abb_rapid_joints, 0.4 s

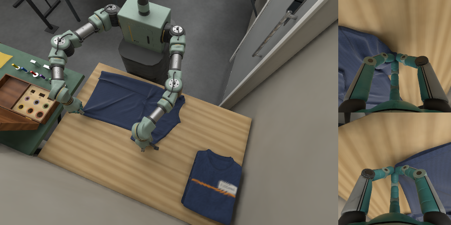R joints 96 23 -103 57 -111 97 49, 658 -211 850, 7 0 -100, -70 71 -5, 2, tips 0 -10 144, 8 5 143, -7 4 143. L joints 93 22 -92 41 -121 101 2, 702 268 871, 14 1 -99, 96 26 14, 4, tips 0 11 144, 8 -4 143, -8 -4 143. Torso joints 256. Base. Camera 777 414 1822, -32 -8 -94, -36 93 4
T_ROB_R: MoveAbsJ [96.3,23.4,-103.2,57.2,-111.0,96.6,48.6], vmax, fine, tool0;
T_ROB_R: g_MoveTo 2.4;
T_ROB_R: Set_thumb [0.0,-10.0,144.0];
T_ROB_R: Set_index [8.1,4.5,143.0];
T_ROB_R: Set_middle [-7.1,4.3,143.2];
T_ROB_L: MoveAbsJ [93.3,22.0,-92.5,40.5,-121.4,100.9,2.5], vmax, fine, tool0;
T_ROB_L: g_MoveTo 3.8;
T_ROB_L: Set_thumb [0.0,11.4,144.3];
T_ROB_L: Set_index [8.1,-4.4,143.5];
T_ROB_L: Set_middle [-8.1,-4.1,143.4];
Set_torso [256.2];
Set_base [0.0,0.0,0.0];

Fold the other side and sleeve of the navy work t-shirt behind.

T_ROB_R: MoveAbsJ [98.2,24.6,-103.4,59.8,-110.8,98.4,49.1], vmax, fine, tool0;
T_ROB_R: g_MoveTo 0.0;
T_ROB_R: Set_thumb [0.0,-4.4,141.0];
T_ROB_R: Set_index [1.8,1.0,139.8];
T_ROB_R: Set_middle [-0.2,0.4,139.2];
T_ROB_L: MoveAbsJ [96.2,25.4,-92.3,48.3,-122.6,101.1,6.6], vmax, fine, tool0;
T_ROB_L: g_MoveTo 0.0;
T_ROB_L: Set_thumb [0.0,5.8,141.7];
T_ROB_L: Set_index [0.3,-0.2,139.1];
T_ROB_L: Set_middle [-0.3,-0.3,139.1];
